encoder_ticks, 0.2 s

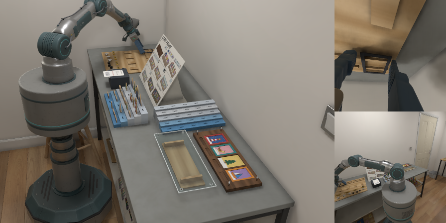R joints -61 70 53 -32 35 80, 510 693 37, 47 21 -85, -11 98 18, 77. Torso joints 194. Base. Camera 334 -1724 974, 13 84 -52, 99 -14 3
1359,2845,2646,1683,2450,2958,77,194,0,0,2048

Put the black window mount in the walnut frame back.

1360,2849,2647,1680,2445,2963,77,194,0,0,2048
